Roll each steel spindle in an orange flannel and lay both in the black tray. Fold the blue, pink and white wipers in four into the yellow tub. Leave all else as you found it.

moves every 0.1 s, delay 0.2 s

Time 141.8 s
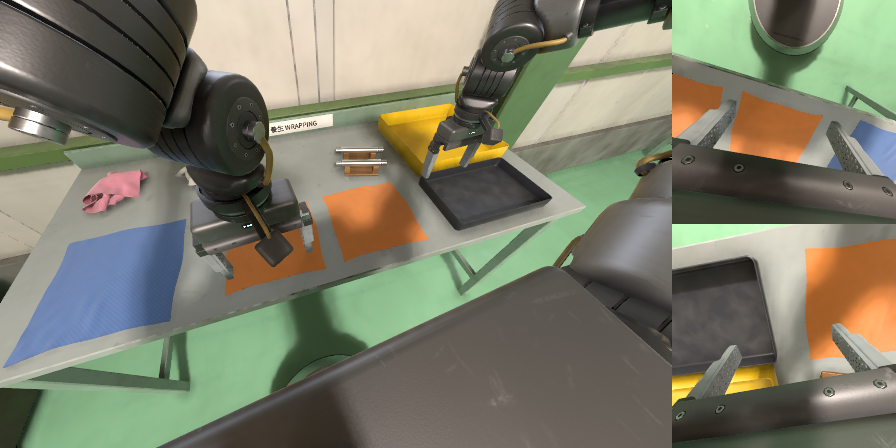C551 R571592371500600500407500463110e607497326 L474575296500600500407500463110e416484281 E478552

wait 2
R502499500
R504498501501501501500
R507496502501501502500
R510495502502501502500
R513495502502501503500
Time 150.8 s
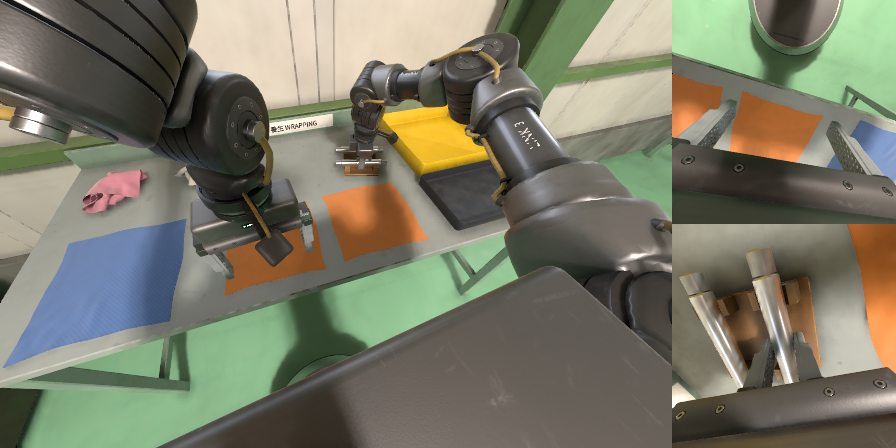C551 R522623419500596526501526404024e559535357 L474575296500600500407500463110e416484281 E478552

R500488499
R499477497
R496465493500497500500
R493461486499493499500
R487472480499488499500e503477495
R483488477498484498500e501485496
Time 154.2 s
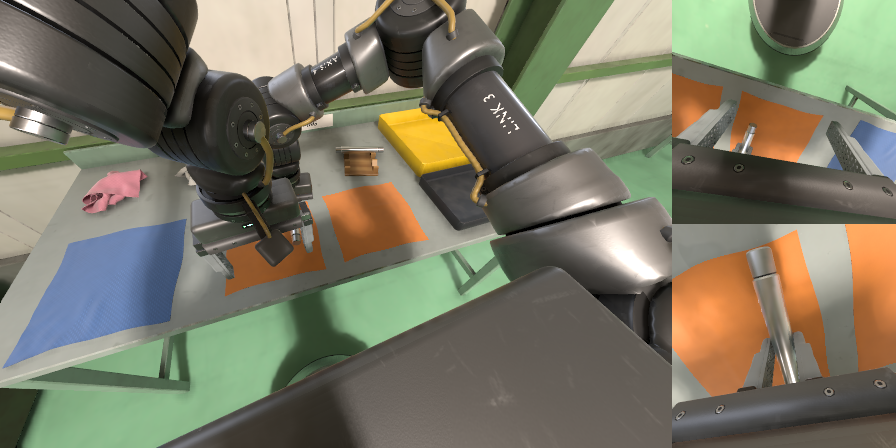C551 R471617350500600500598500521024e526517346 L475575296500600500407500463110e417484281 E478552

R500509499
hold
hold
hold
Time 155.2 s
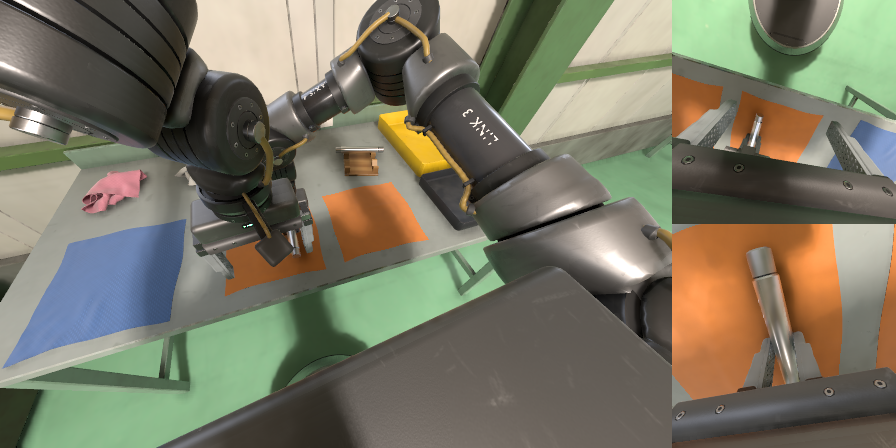C551 R469625346500600500596500528024e522522346 L475575296500600500407500463110e416484281 E478552

R500501500
R500501500
R500500499
R500500499
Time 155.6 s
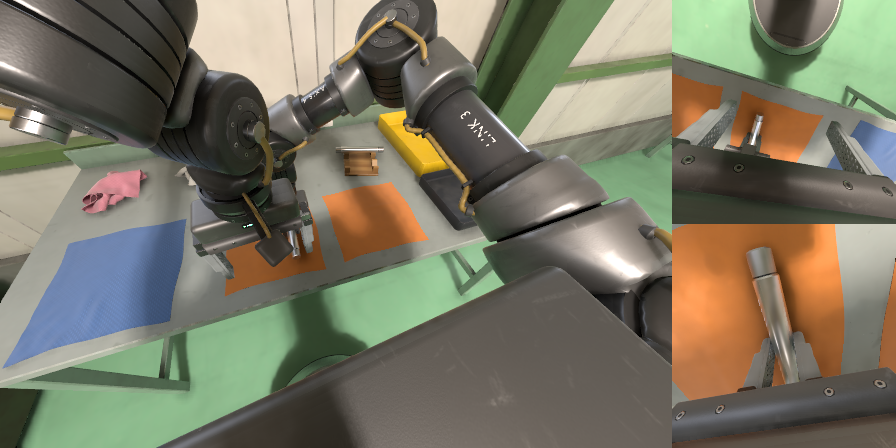C551 R469626346500600500596500528024e522523346 L475575296500600500407500463110e416484281 E478552

R500501499
R500501500
R500501500
R500498500
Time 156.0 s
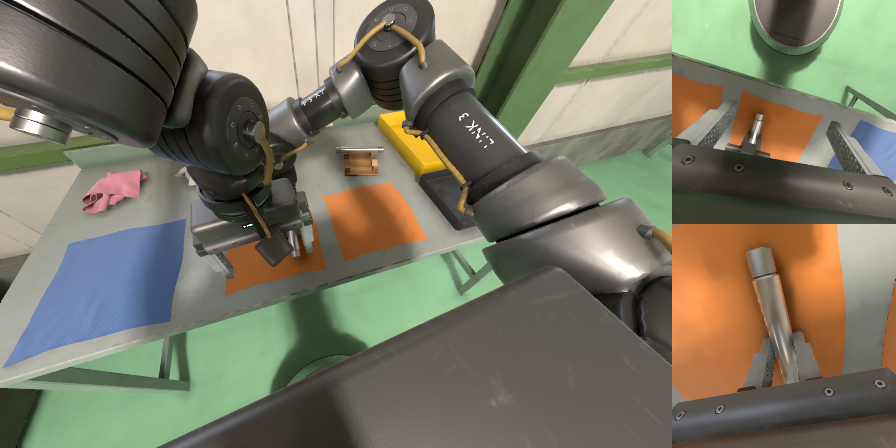C551 R469627346500600500596500528024e521524347 L475575296500600500407500463110e416484281 E478552

hold
R500498500
hold
hold
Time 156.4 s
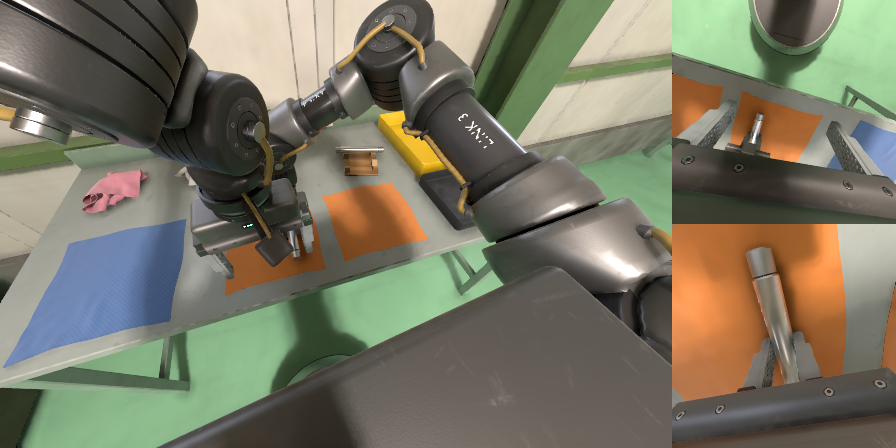C551 R469627346500600500596500528024e521524347 L475575296500600500407500463110e416484281 E478552

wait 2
R500499499
hold
R500501499500499500510
R501501500500499500504
hold
R500500500
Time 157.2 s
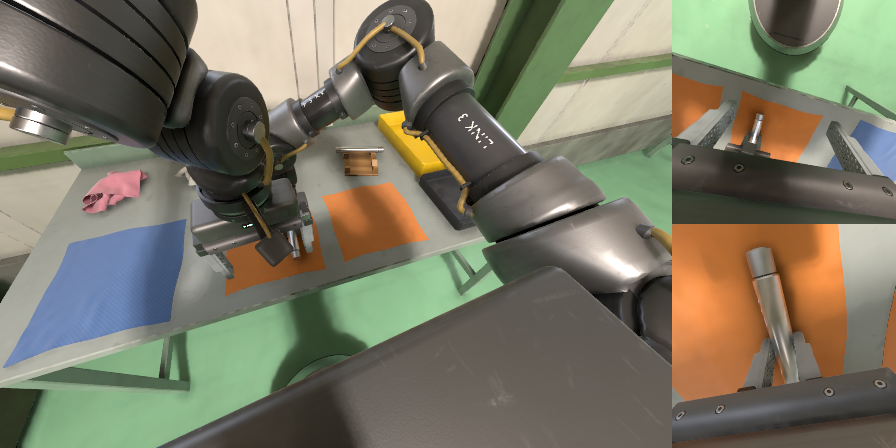C551 R469628346500600500596500528024e521524347 L474575296500600500407500463110e416484281 E478552

R500500500500500500506
hold
hold
hold
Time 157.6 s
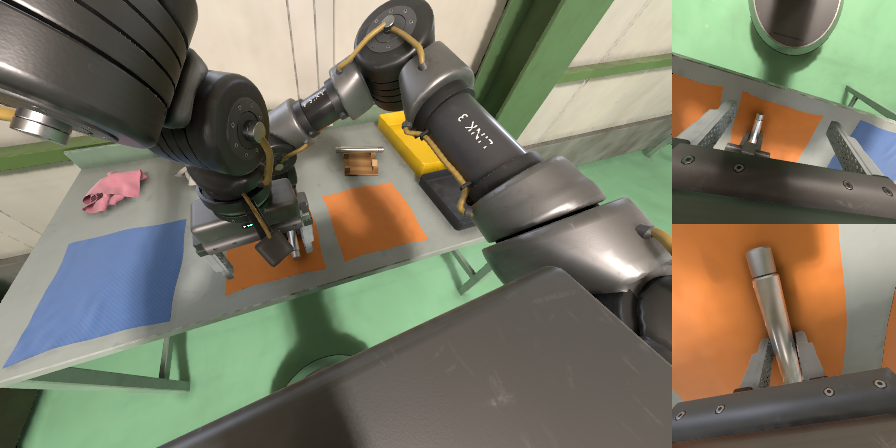C551 R469628346500600500596500529034e521524347 L474575296500600500407500463110e416484281 E478552

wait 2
R499495500 L502506504500500500493
R499491501 L504512510500501500481
R499487504500501499500 L506519515500502500500
R500485506 L507524519500502500484
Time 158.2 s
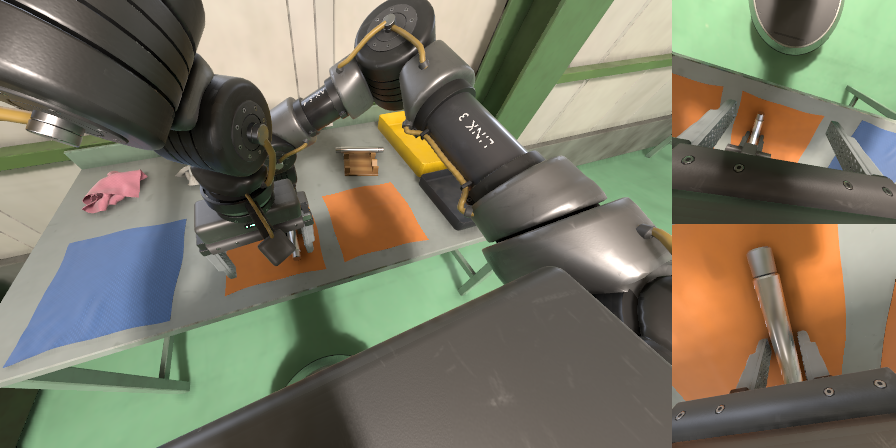C551 R468626346500600500596500529034e521524347 L475577297500600500407500463102e417485282 E478552

R501485509 L507527521500502500500
R502487512 L507527521500502500488
R504491514 L507526520501502500500
R505494516500500500497 L508526520501502500487
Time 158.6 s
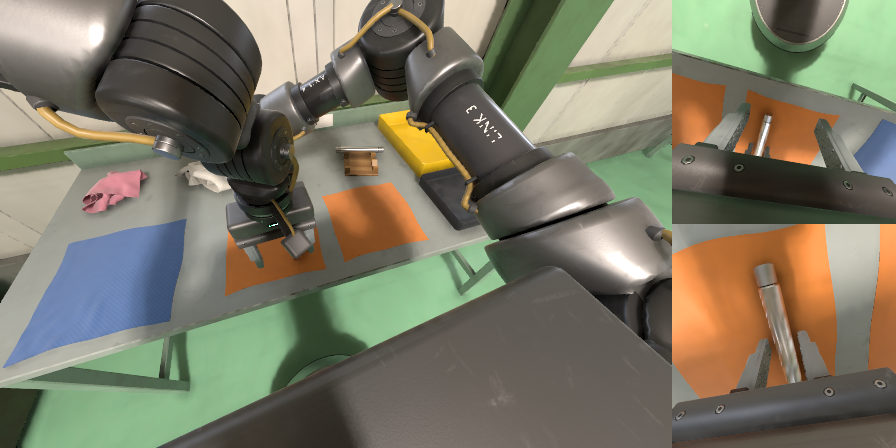C551 R469621349501600500596499528034e522520346 L478587305500600499406500466072e421492289 E478552

R506497517 L508526521
R505499518 L508526521500502500488
R505500517 L507526521
R506500517 L507527521501502500491
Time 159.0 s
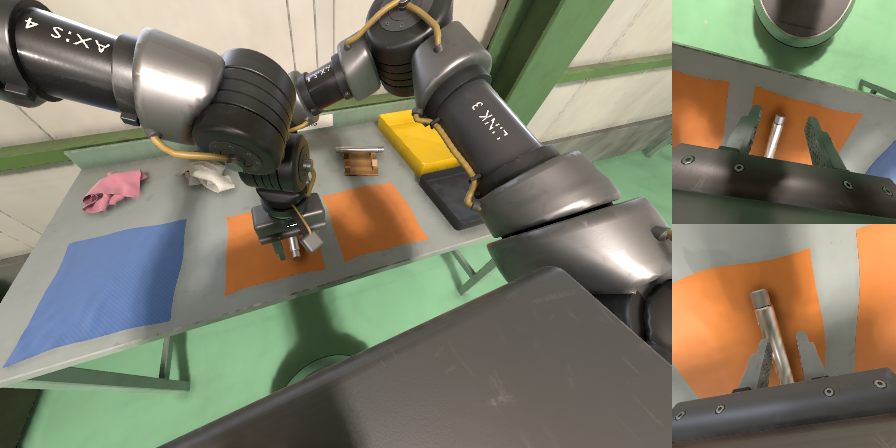C551 R471618356501600500596500528031e524519346 L481598314500600500405500468047e427500296 E478552

R506501517 L507527520501502499500
R506503517 L506527520
R505507515 L503526521500501500500
R504511512 L502527519
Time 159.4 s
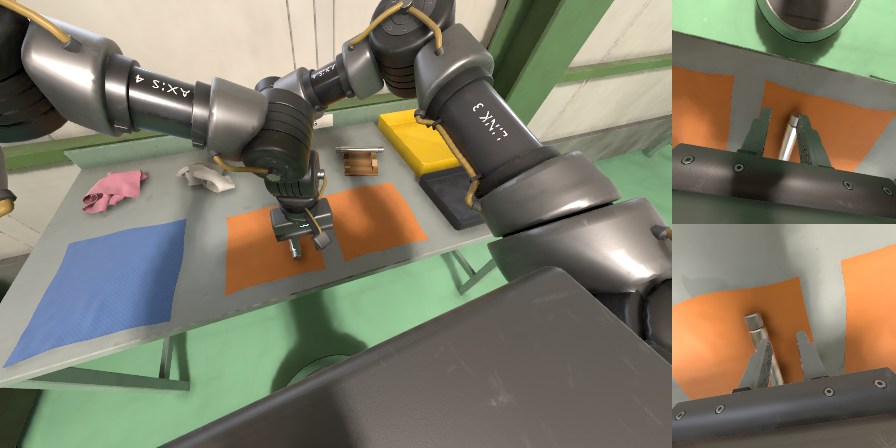C551 R473619363501600500596500528031e526520347 L484610323500600500404500471032e432509301 E478552

R502513507 L501527515
R501513503 L500525511501500500497
R500511501e501510503 L500520505
R500508499e502512504 L500515501
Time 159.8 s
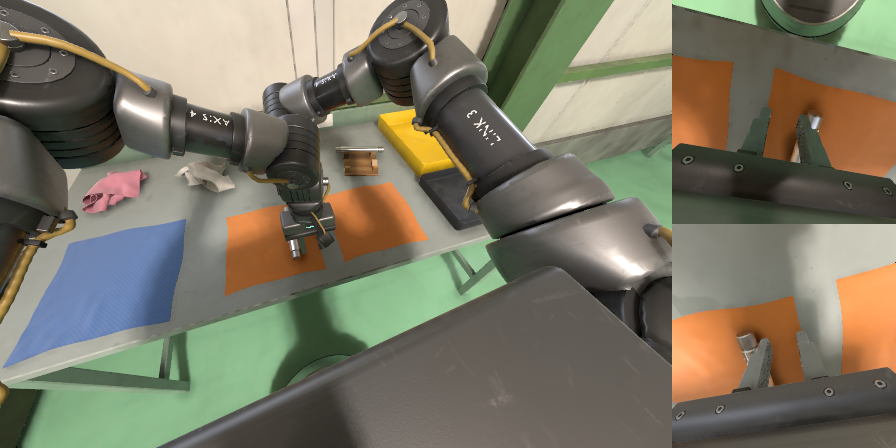C551 R474623367500600500596500528031e526523348 L485621330500600499404500472032e437519305 E478552

R500504500e503508503 L500508500
Re501503501
hold
L500499499
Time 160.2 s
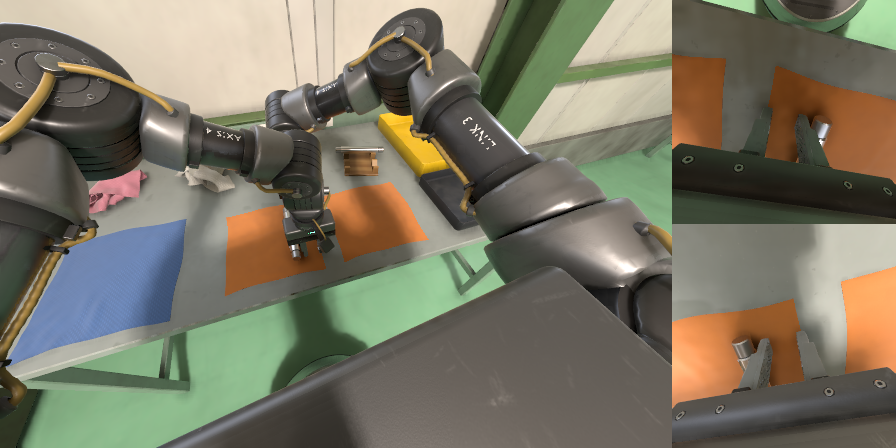C551 R475626368500600500596500528031e527528350 L485627331500600500404500472029e438524306 E478552

hold
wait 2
R500501499 L500501500
R499504499 L499504500
R498505499 L498505499
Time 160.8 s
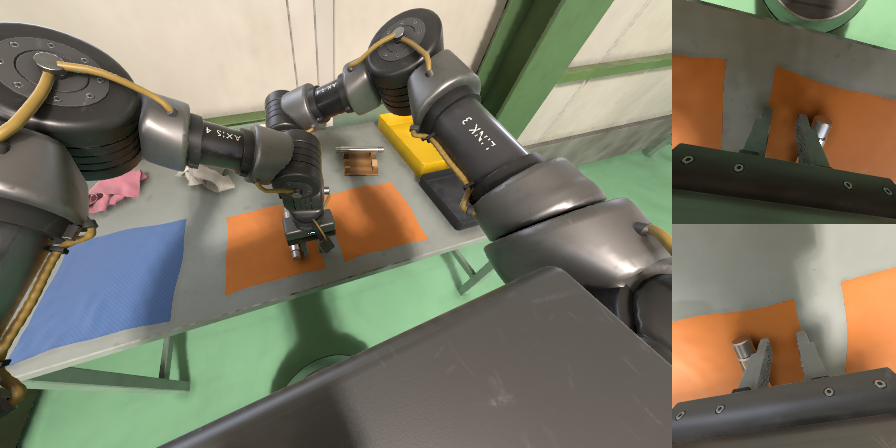C551 R474626368501600500596499528031e526528350 L485626331500600500404500472029e438523306 E478552

R499504500 L499504499
R500503500 L499503500
R500503500 L500503500
R500503500 L500503500
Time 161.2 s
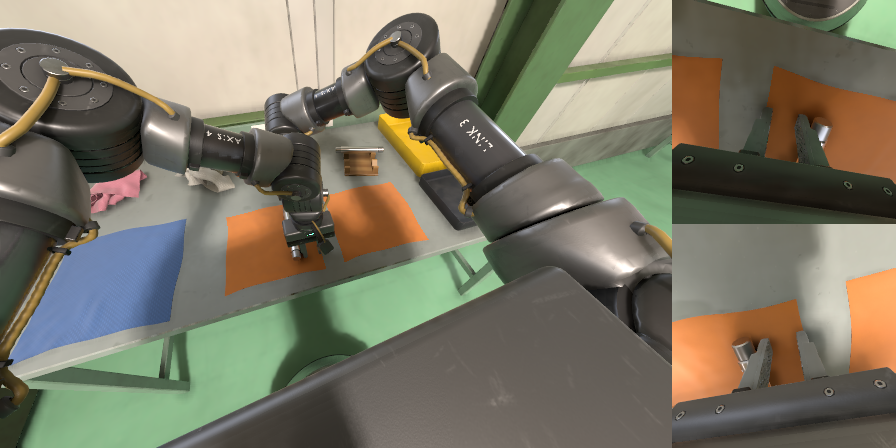C551 R474628367501600500596499528031e526529350 L484628331500600500404500472029e438524307 E478552

R500503500 L500503499
R500504500500500500497
R500504500500500500496
R500503500499500500509
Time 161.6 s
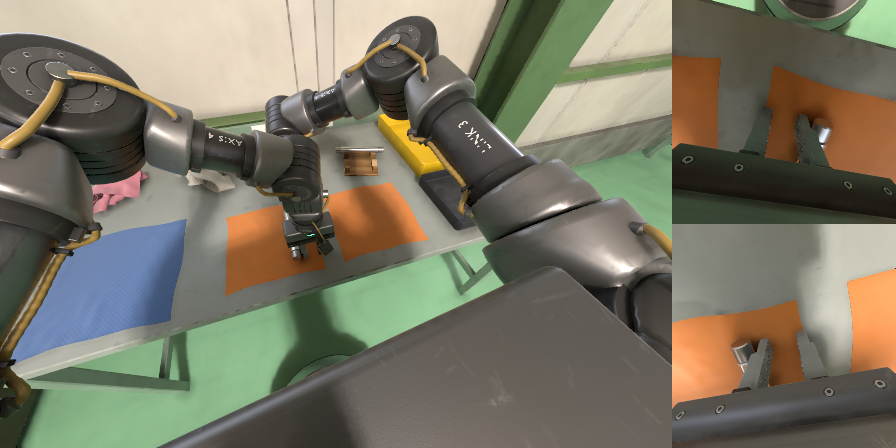C551 R474629368500600500596499528031e526530350 L484629331500600500404500472029e438525307 E478552

hold
R500503500500500500500
hold
hold
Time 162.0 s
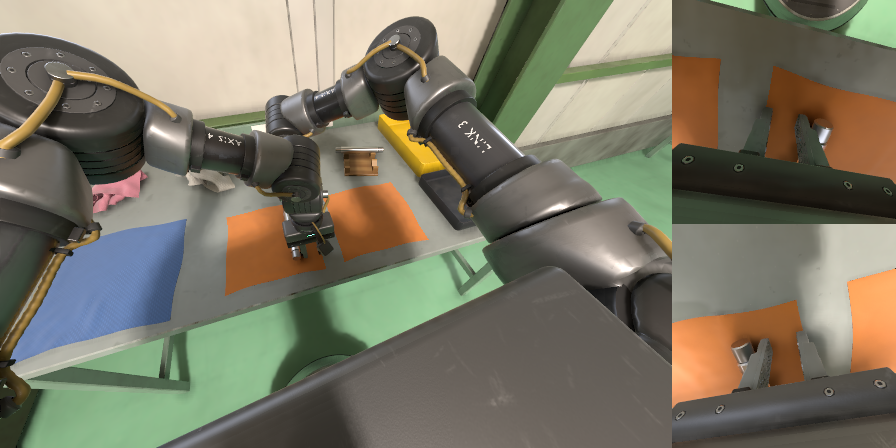C551 R474629368500600500596500528030e526530350 L484629331500600501404500472029e438525307 E478552

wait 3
R500503500500500500497 L500503500499500500497
R499503499 L499502499
R499503499499500500493 L498503499500500500494
R498503499
R498503500500500500496 L497503499500500500496
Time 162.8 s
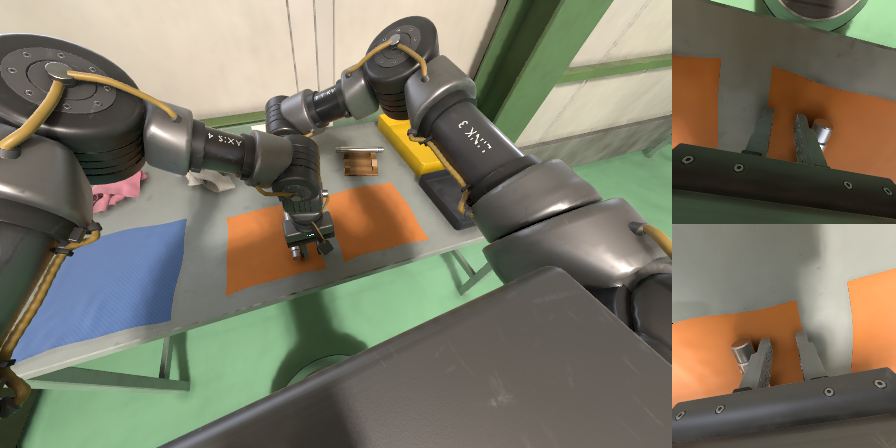C551 R474629368500600500596500528027e526529350 L484629331500600500404500472026e437525307 E478552

R498504499 L497502499
R498503499500500500497 L497503499499500500497
hold
R498503500499500500496 L497503500500500501496
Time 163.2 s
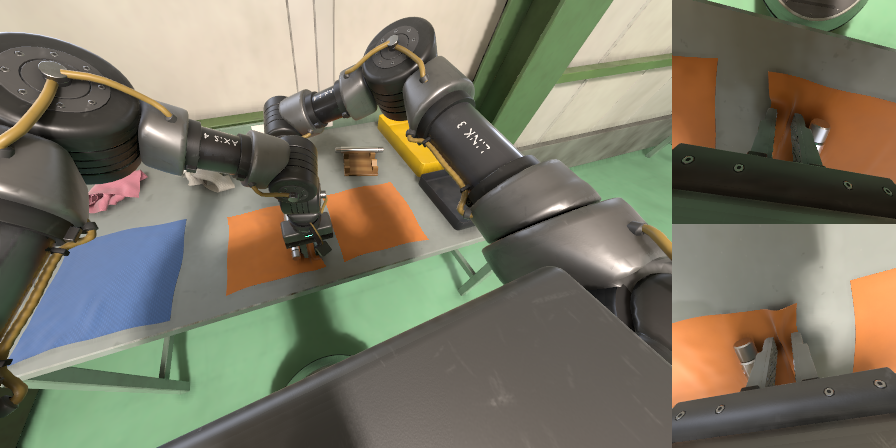C551 R473629368500600500596500527019e525530350 L483629331500600501404501472019e436525307 E478552

R497503500 L497503499
R498503499500500500497 L497503499500500500497
R498504499 L497503499
R497503499500500500497 L497503499499500500497
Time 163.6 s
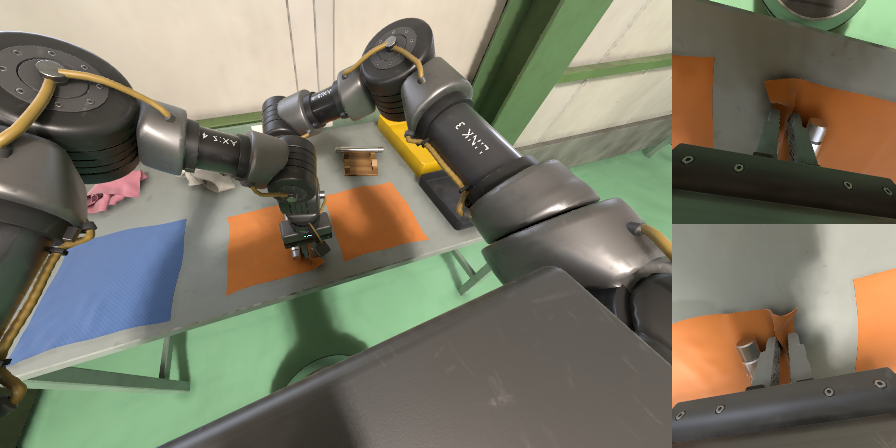C551 R472629367500600500596500527012e524530350 L483629331500600501404500472012e436525307 E478552

hold
R498503500500500500495 L498503500
R498504500
L498503500500500501495
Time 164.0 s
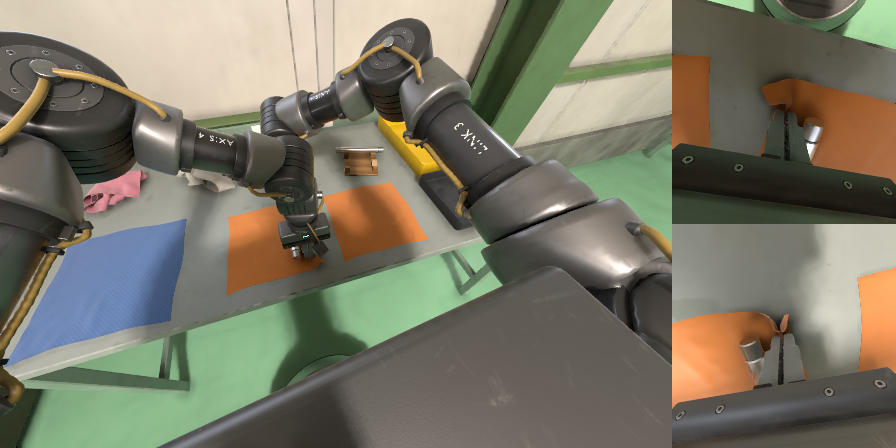C551 R472629367501600500596499527002e524530350 L482629330500600500404500472002e435525307 E478552

R499503500
hold
hold
hold
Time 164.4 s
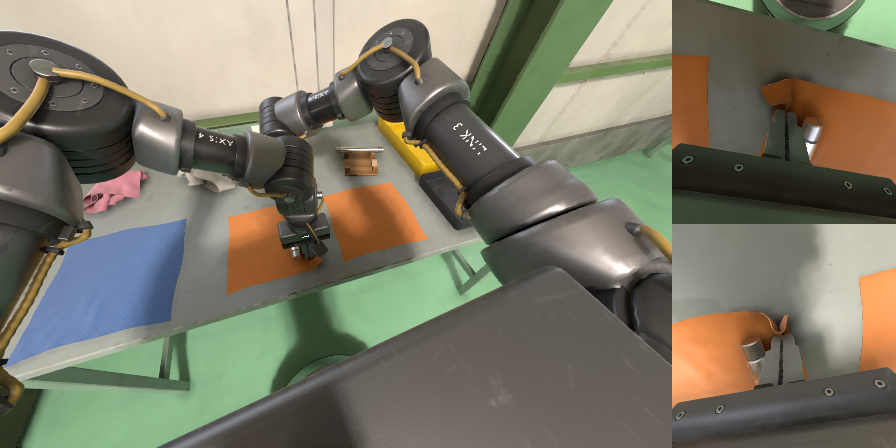C551 R471629367501600500596499527002e523530349 L482629330500600500404500472002e435525307 E478552

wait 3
R499502500 L499501500
R498501500 L498500500
R498498499 L498497499
R498496499 L498495499
R498494499 L498494499
R497494499 L498494499
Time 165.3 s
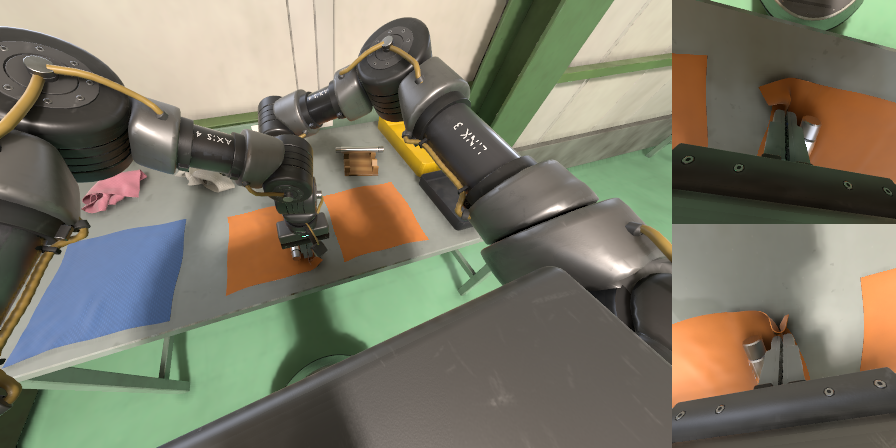C551 R471628366501600500596499528002e523530349 L481628330500600500404500472002e435524306 E478552

R497494499 L497494500
R498494499 L497494500
R498494500 L497494499
R497494499 L498494498
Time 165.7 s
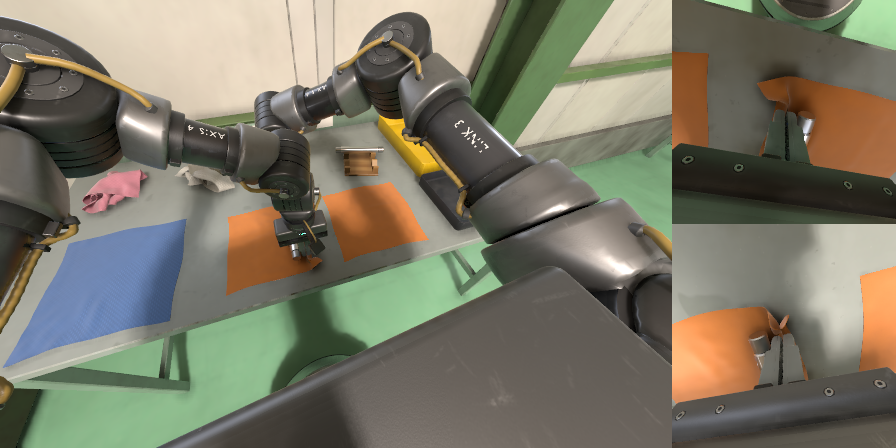C551 R470626366500600500596499527002e522528348 L480625330500600500404500472002e434522306 E478552

R497495499 L497495498
R496495499 L496495499
R496496499 L496496499
R495496498 L496496499
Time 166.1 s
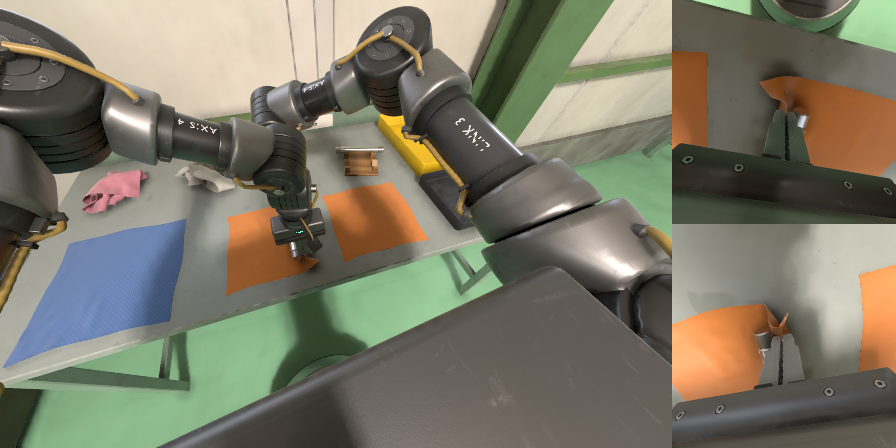C551 R469623366500600500596499527002e522527348 L479623329500600500404500472002e432520305 E478552

R495496498 L495496498
R495497498 L495497498
R494498498 L495498498
R494499498 L494498498
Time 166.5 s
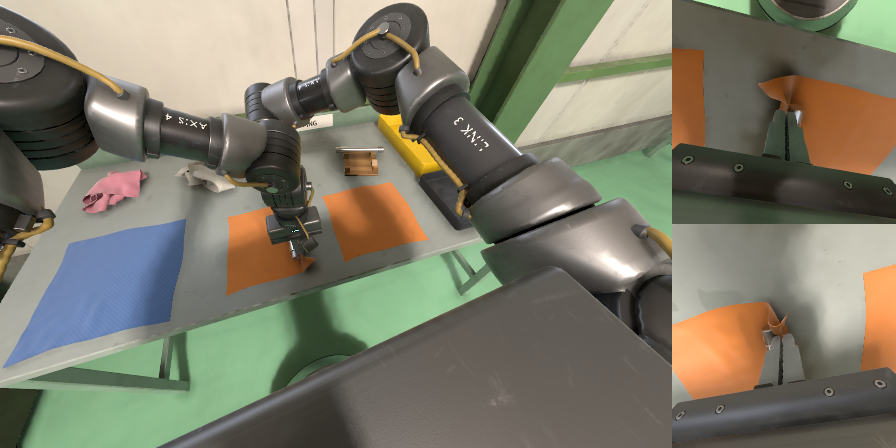C551 R467622365501600500596499527002e520526347 L477621328500600500404500472002e430519305 E478552

R494499498 L494498498
R494499498 L494499498
R494499498 L494499498
R494499498 L494499498
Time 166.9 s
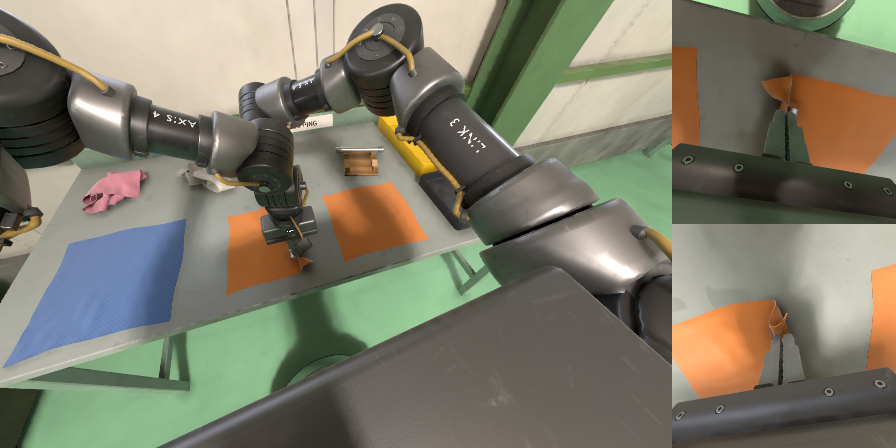C551 R464621365501600500596499527002e518526346 L474621328500600500404500472002e428518304 E478552

R494499498 L494499498
R494499498 L494500498
R494500498 L494500498
R494500498 L494500498
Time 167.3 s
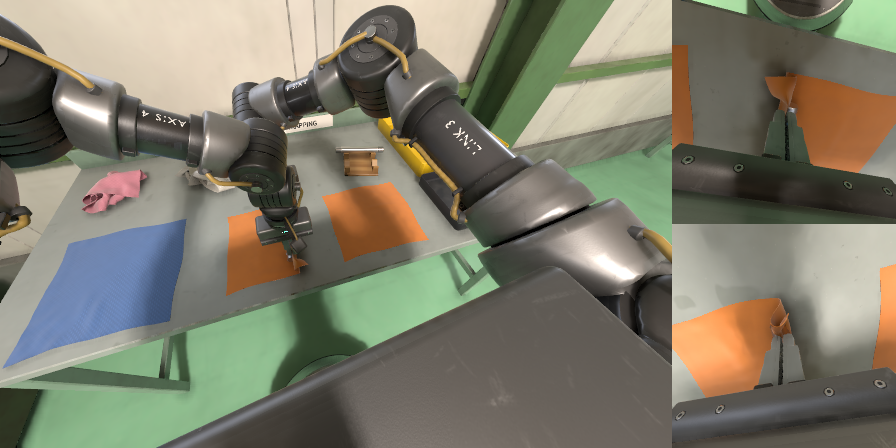C551 R462621364500600500596499527002e516526345 L472620327500600500404500472002e426517304 E478552

R494500498 L494500498
R494500498 L493500498
R494501498 L493500498
R494501498 L494501498
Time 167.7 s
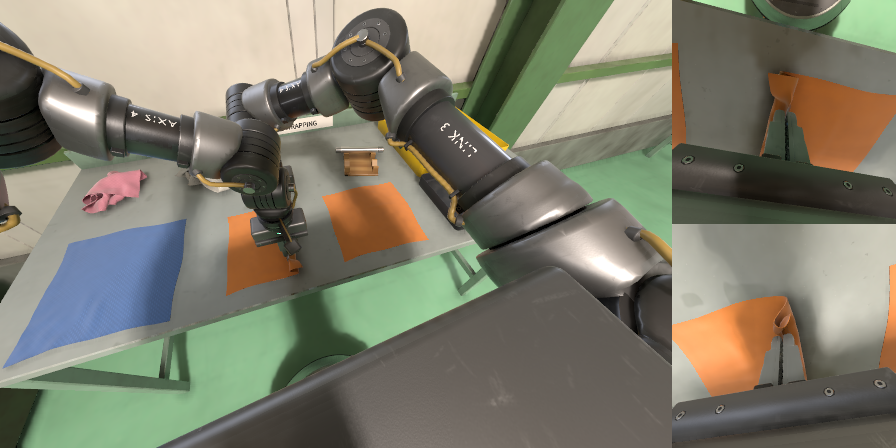C551 R459621363501600500596499527002e513527344 L469621326500600500404500472002e423517303 E478552

R494501498 L494501498
R494501498 L494501498
R495501498 L494501498
R495501498 L495501498
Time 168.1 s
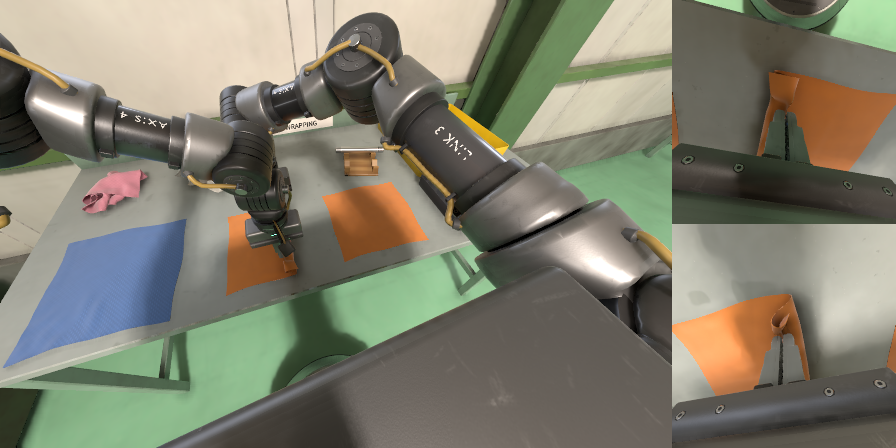C551 R456621362501600500596499527002e511528342 L467621326500600500404500472002e421517303 E478552

R496501499 L497501499
L498501499
R499500500
hold
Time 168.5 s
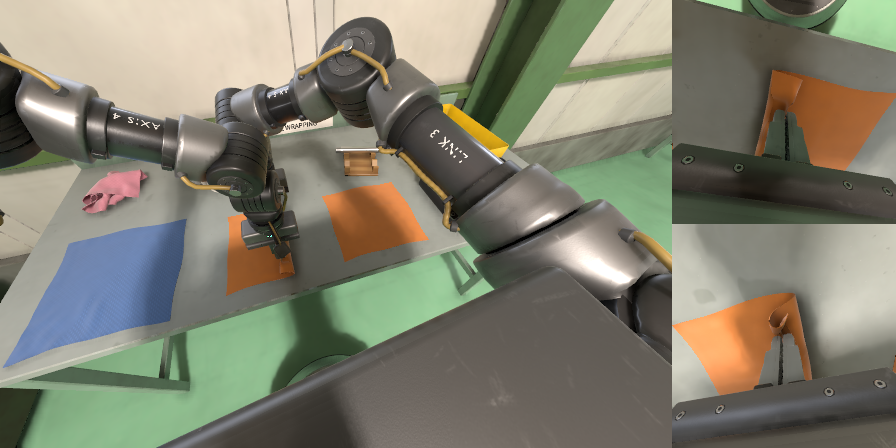C551 R455622362501600500596499528002e509528341 L465621325500600500404500472002e419517302 E478552

hold
hold
hold
R499500500500500497500
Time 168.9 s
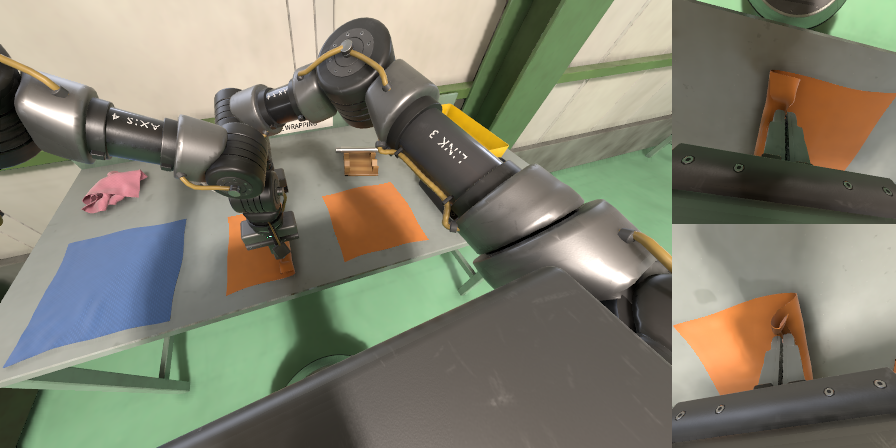C551 R454622362501600500596499527002e509528341 L465621325500600500404500472002e419517302 E478552

R498500499501500495510
R497500498502500493506 L499500500
R497500499503500493511
R496499499
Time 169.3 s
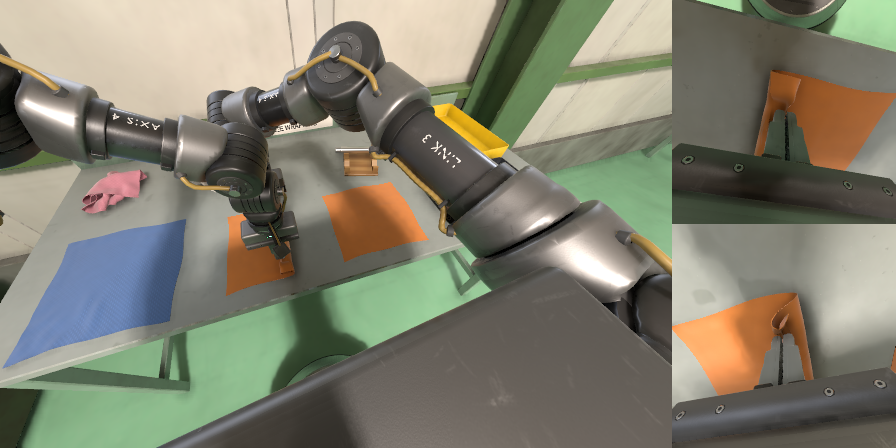C551 R454622362505600501596495527004e505529339 L465621325500600500404500472002e419517302 E478552

R496500499
R498500500e497505499
Re499512502
Re501516504
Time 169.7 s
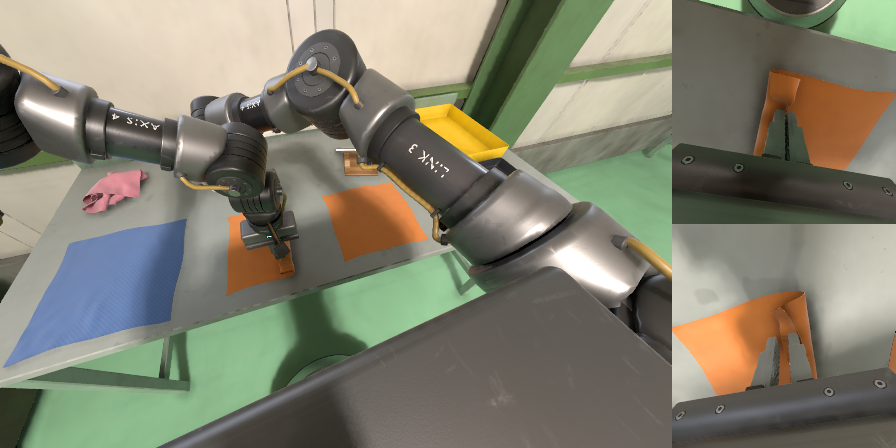C551 R452622361510599503596489527013e499530335 L465621325500600500404500472002e419517302 E478552

Re501521506
R500500499500500500503e500527506
R498500499e499528505
R499501499499500499500
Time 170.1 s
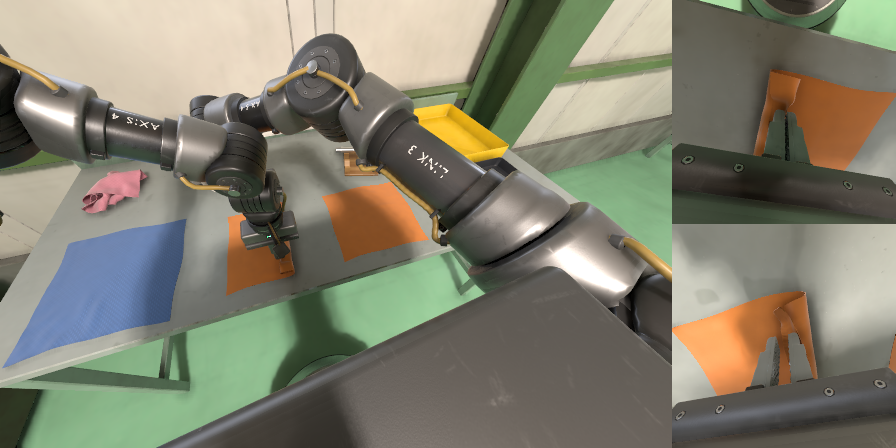C551 R452622361510599504596489527013e499531335 L465621325500600500404500472002e419517302 E478552

R494500498
R493500496500500501500
R492501496499500503500
R492502498499500503500
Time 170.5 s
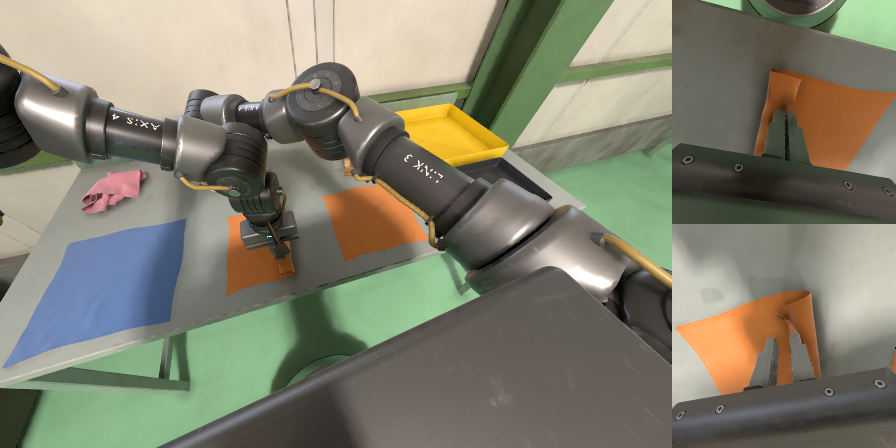C551 R450622361510599503596489527016e498538335 L465621325500600500404500472002e419517302 E478552

R492503499499500503500
R492503498499500504500
R492502497499500505500
R493502497499500505500
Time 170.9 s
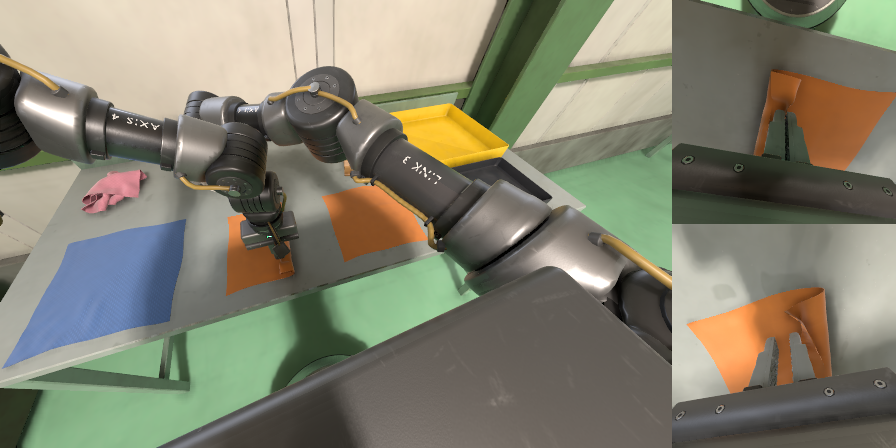C551 R447623360506600501596494528016e497539335 L465621325500600500404500472002e419517302 E478552

R495501499499500503500e503497502
hold
R499499499
hold
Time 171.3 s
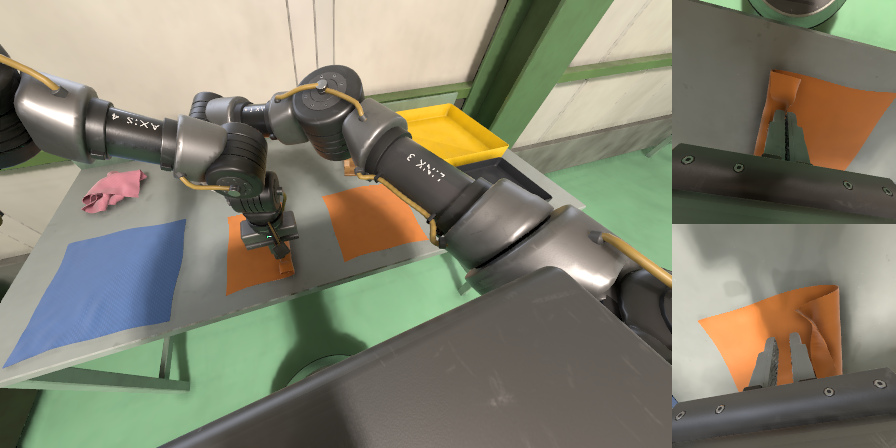C551 R444623359501600500596500528016e499539336 L465621325500600500404500472002e418517302 E478552

hold
hold
hold
R500501500
